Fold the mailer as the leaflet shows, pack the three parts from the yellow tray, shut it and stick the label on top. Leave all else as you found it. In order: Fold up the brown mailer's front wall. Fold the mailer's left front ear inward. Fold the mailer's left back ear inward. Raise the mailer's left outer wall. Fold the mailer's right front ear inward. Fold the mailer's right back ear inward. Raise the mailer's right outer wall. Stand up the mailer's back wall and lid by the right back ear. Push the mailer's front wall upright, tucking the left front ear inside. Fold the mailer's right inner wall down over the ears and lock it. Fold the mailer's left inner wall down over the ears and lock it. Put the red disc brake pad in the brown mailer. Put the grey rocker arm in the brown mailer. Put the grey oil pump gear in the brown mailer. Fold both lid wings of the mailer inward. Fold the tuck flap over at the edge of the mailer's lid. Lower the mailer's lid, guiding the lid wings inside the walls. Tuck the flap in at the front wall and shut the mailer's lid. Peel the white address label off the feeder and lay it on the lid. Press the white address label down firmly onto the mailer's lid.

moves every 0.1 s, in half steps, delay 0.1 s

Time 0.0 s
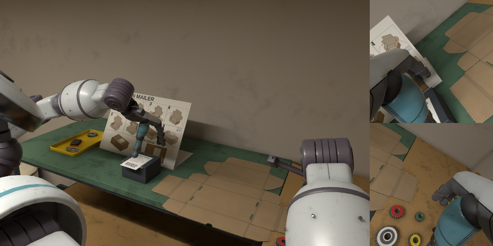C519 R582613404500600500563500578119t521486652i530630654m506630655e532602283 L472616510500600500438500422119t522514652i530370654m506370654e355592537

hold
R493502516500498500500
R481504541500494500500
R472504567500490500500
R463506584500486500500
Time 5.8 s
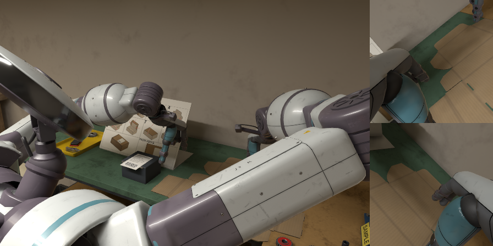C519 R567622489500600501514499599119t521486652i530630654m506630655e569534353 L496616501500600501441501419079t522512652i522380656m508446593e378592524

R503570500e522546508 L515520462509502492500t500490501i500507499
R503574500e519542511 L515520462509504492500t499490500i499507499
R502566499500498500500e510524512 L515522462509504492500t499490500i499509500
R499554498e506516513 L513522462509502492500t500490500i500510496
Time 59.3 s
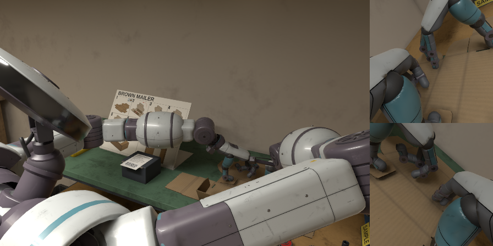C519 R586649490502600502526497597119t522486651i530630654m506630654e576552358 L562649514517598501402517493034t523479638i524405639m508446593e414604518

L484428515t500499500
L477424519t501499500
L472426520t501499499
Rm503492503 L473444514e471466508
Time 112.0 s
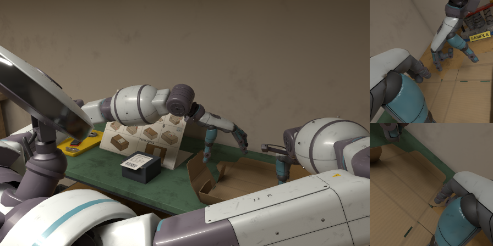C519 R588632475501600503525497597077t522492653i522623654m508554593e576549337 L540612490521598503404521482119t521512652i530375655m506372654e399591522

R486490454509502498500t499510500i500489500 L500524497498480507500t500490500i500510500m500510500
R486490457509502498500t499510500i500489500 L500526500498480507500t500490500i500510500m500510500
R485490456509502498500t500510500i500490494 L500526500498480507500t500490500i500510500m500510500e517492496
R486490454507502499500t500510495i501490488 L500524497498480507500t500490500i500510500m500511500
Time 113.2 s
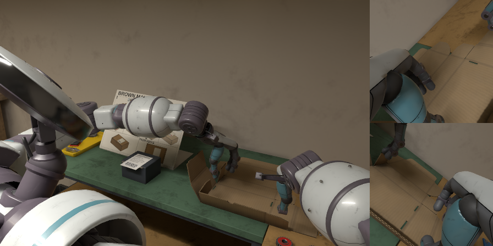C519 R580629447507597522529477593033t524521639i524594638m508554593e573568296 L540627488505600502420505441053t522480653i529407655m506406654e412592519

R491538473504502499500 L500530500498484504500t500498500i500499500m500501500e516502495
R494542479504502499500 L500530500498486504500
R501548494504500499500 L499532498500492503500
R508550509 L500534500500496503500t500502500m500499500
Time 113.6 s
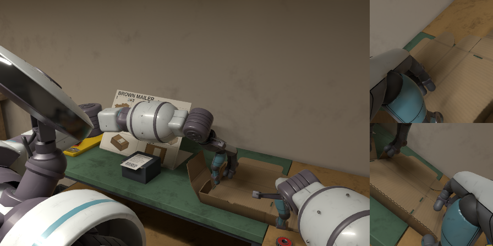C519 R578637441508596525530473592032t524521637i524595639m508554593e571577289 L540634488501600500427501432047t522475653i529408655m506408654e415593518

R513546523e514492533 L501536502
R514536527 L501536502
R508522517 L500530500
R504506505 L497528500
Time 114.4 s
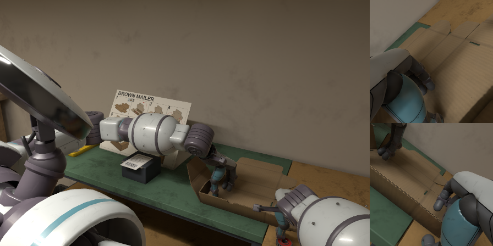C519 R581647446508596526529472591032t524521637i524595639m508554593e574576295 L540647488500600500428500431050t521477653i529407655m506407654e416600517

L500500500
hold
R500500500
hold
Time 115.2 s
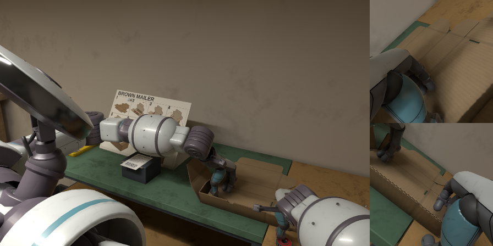C519 R581647446508596526529472591032t524521637i524595639m508554593e574576295 L540648488500600500428500431050t521477653i529407655m506407654e415600518

L500516500
L500520500
L500526500i501500500
L500530500
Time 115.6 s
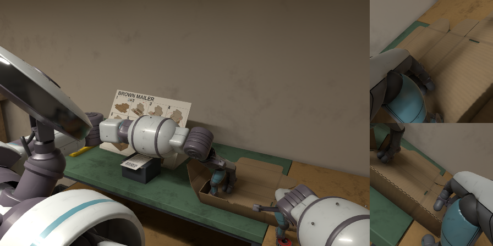C519 R581647446508596527529472591032t524521637i524595639m508554593e574576295 L540649488501600500428500431050t521477653i529407655m506407654e415601518

L500532500
L500534500
L500534500501500502500
hold
L500536500t500501501
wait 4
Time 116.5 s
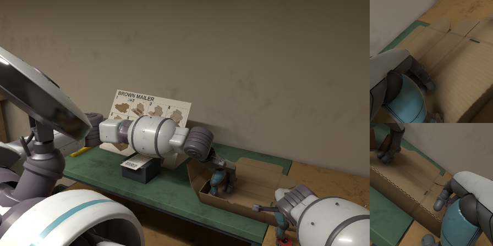C519 R581647446508596527529472591032t524521637i524595639m508554593e574576295 L540649488500600499428500430049t521477653i530407654m506407654e415602518

L500534500t500501501
hold
L500536500
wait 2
Lm499500501
hold
Lt500502501
hold
R508502514497498503500
R519500533493494503500 Lt501502500
R523502551487486503500 Lt501503500m501500500
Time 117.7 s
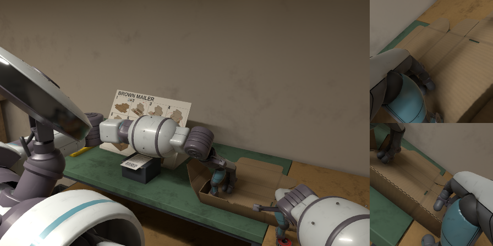C519 R581647446508596526529473592032t524521637i524595639m508554593e574575296 L540649488500600499428500430049t521476654i530407655m505407655e416601517

R522506559481480505500
R515508560481474505500e509428601
R502504557487468503500e513484574
R489502550494462502500e517528550
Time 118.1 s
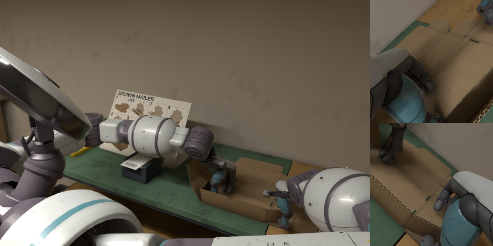C519 R584647457502599515517484597033t524521637i524595639m508554593e577559315 L540649488500600500428500430049t521477653i530407654m506407654e416601517

R478498546497456503500t500501500e517536543
R464496545497450503500e516540546 Li499500501
R453496541498446501500e515538547 Lm500499501
R447500533498448501500e512536544
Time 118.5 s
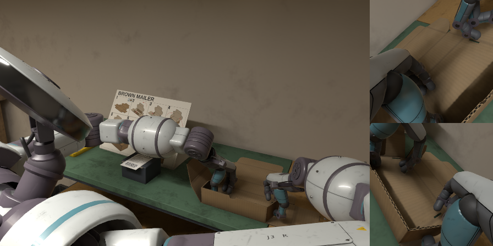C519 R579646466497599511485489598033t523521638i524595639m508554593e580565326 L540649488500600500428500430049t521477653i530407655m506407654e415602518

R445504521498452501500e511540542
R446508513498454501500e508530535 Lt502502501i500499500m500499500
R450510505498458501500t501501499
R452510501498462501500
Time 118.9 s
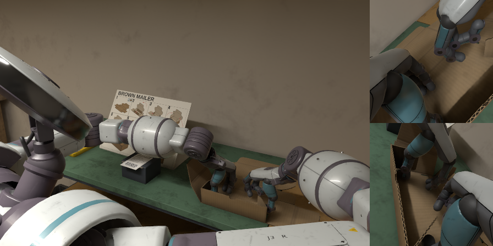C519 R566646470493599508451490587033t523521638i524595639m508554593e582572335 L540649488501600500428501431049t521477653i530408655m506407655e415602518

R455514495498464501500
R462516492498466501500
R470518488497474503500
R476516489497484503500
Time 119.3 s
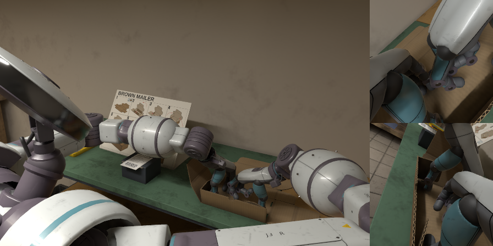C519 R556648469492599506430490570032t523522637i524595639m508554593e583575340 L540649488501600500428500431049t521477653i530407655m506407655e415602518

R481516489498492501500
R487514490498496501500t502500501 Lm499499500
R491514492t504499501 Li499499500
Rt506499502
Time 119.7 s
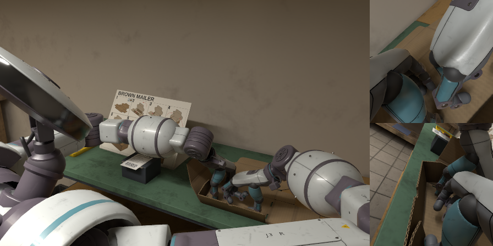C519 R552649466491600504424491564031t520523636i524595639m508554593e583576341 L540649488501600500428500431049t521477653i530407655m506407655e415602518

R497516500t507499502 Lt503503501
Rt508498502 Li500499500
Rt508499502
Rt508499502 Lt503504500m501500500
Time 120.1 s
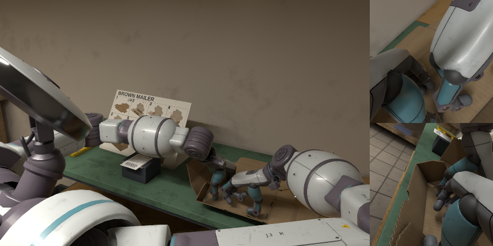C519 R552649466491600504423491563032t521522636i524595639m508554593e583576341 L540649488500600499428500431050t521476653i530407655m505406654e415602518

hold
Rt507499502
hold
Rt504500502 Lt503504501
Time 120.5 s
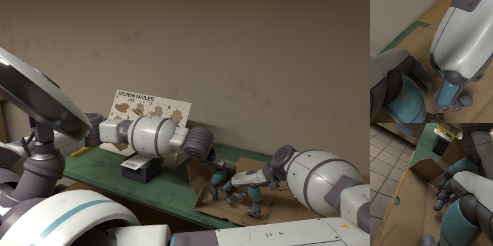C519 R552649466491600503423491563033t525521637i524595639m508554593e583576341 L540649488501600500428500431050t521477653i530407654m506407654e415602518

Lt501497500i500502500m500501500
Rt502501502 Lt501492500i500505500m500502500
R507502502 Lt501488499i500507499m500504499
R518482506t502501501
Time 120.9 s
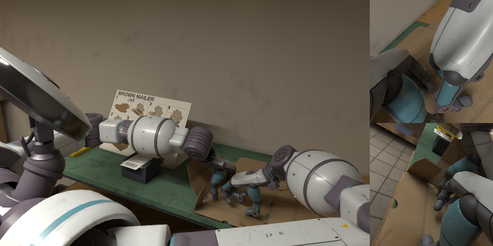C519 R552649466491600503423491564033t526521638i524595639m508554593e583576341 L540649488501600500428500431049t521477653i530407655m506408654e415602518

R523456507t501500500 Lt501491499m500502500
R525434503t499500500 Lt501494500i500502500m500500501
R529428492t497500499 Lt501496500i500501500m500499500
R539432484t497500499 Lt501497500i500500501m500498500
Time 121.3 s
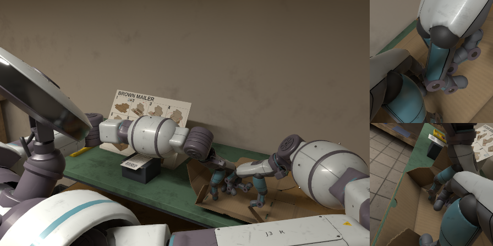C519 R555638466491599504424490564033t527521639i524595639m508554593e583573340 L540649487500600499428500431045t521475653i530410654m506410654e415602518

R545446479 Lt501498500i500499500
R546464481 Lt501499500
R542482492500502500500 Li500498501m500499501
R541500506500506500500 Lt501500501i500498501
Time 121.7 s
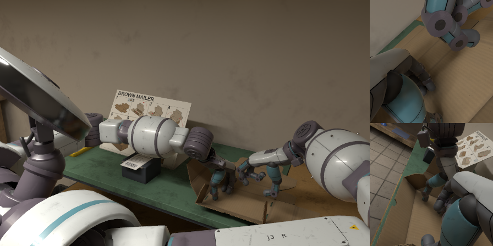C519 R564627461491599504424490564033t524521638i524595639m508554593e582570335 L540649487500600499428500431046t521476652i530410654m506409654e415602518

R546516525500510500500
R555528540498514501500
R571538553501518502500
R584546563503522500500 Lt501501500
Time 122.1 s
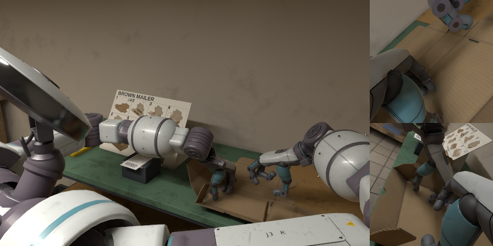C519 R574630466490599505430489570033t524521638i524595639m508554593e582570337 L540649487500600500428500431045t521475653i530411654m506409654e415602518

R595550567503526500500 Lm500498500
R596550571503528500500
R594550568503526500500t499500500 L500536503
R586548562502524499500 Li500497501
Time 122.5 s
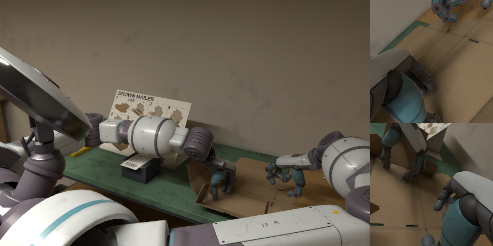C519 R593639480490599509444487582033t524521638i524595639m508554593e583574349 L540649487501600500428500431046t521476652i530411654m506408654e415602518

R570544552502520499500
R551544538502516499500
R533548525
R517552512502504499500
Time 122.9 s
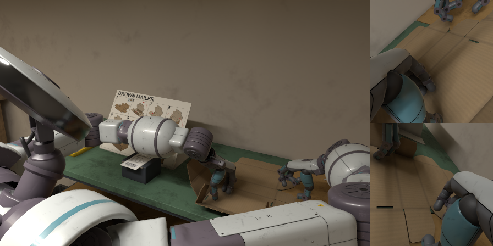C519 R605647489491599510455487588033t523521638i524595639m508554593e582579361 L540649487501600500428500431047t521476652i530411654m506408654e415602518

R507540505
R503522500
hold
hold
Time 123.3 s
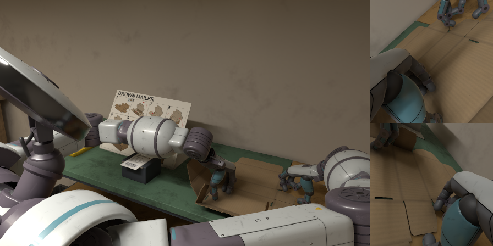C519 R606652489492599511455486588031t523523636i524595639m508554593e582582362 L540649487501600500428501431047t521476652i530411654m506407654e415602518

R504514505500500500500t501498501 L503538503
R503516503
R500520500
R499522498t501498502
R500520500t502497502
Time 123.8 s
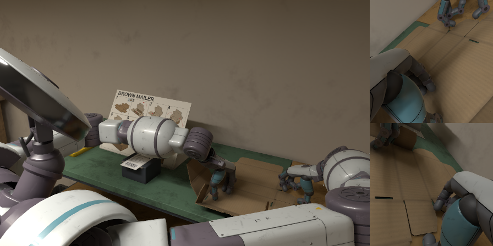C519 R606652489492599511455487589031t523523636i524595639m508554593e582582362 L540649487501600500428501431047t521476652i530411654m506407654e415602518

R501518502
R503516503t503496503
R501514502t503495503
R501514502t503495503
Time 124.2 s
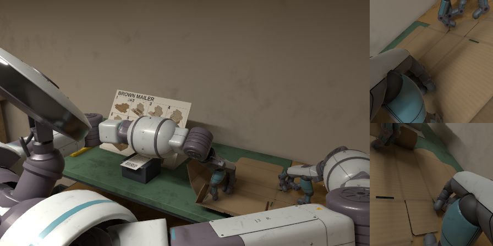C519 R606652489493599511455487588031t522523636i524595639m508554593e582582362 L540649487501600500428501431047t521476652i530411654m506407654e415602518

hold
Rt503495502
hold
Rt503494502
R501516502t504494502
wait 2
R501514504
R496512511
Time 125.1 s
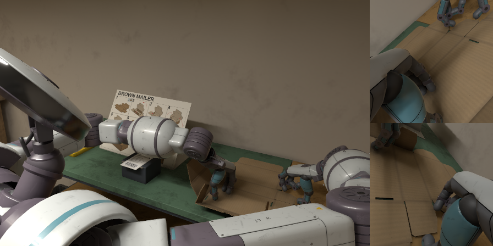C519 R606652489493599511455487588033t524521637i524595639m508554593e582582362 L540649487501600500428501431047t521476652i530411654m506407654e415602518

R492512512
R489514512
R492514509t502499501
Rt502501501
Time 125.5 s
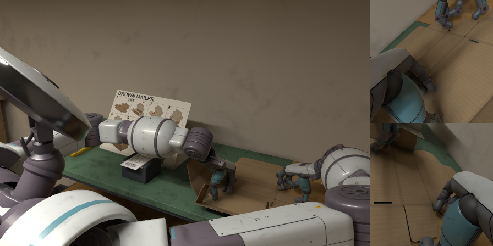C519 R604651491493599511455487588037t524517638i524595639m508554593e582581362 L540649487501600500428501431047t520476652i530411654m506407654e415602518

R497510505t503502500
R496502508t503503500
R495492509t503503499
R492480512t503505498
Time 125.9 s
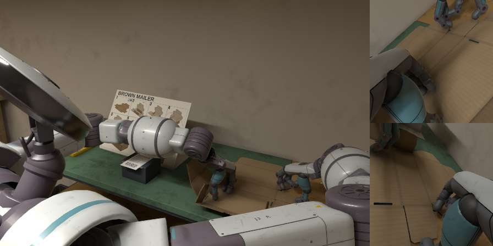C519 R604651491493599511455487588037t523517640i524595639m508554593e582581362 L540649488501600500428501430047t520477652i530412654m506407654e415602518

R487472513
R483470514t504506497
R478474518
R475478520t505506497 L500538500
